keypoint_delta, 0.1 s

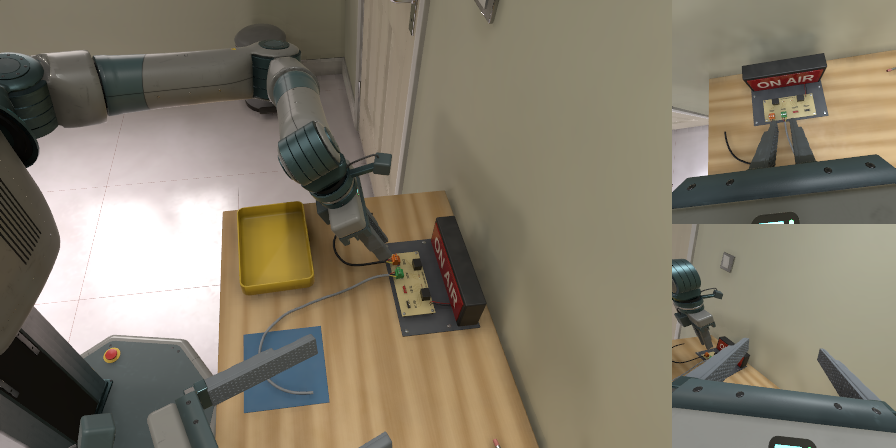R 0 470 174, 86 7 50, 50 -29 -82, 128. L 77 687 516, 45 89 5, 12 -1 -99, 22. Camera 803, 0 77 64, 100 0 0

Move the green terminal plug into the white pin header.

R500500500 L494488499499501501499501501
